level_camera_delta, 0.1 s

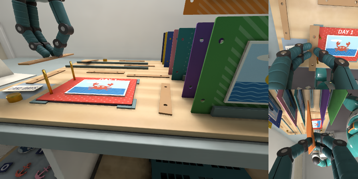R 259 -153 228, -70 71 6, -9 -1 -100, 0, tips 0 -8 144, 12 5 146, -12 4 145. L -177 23 257, 0 100 -1, 100 0 -10, 3, tips 0 9 145, 12 -11 147, -12 -11 147. Base. Head 13 25. Camera 897, 0 42 91, 100 0 0

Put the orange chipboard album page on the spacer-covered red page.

R500500500t500523486i500481489m500483491 L512503493500500500497t500494497i500505498m500506498
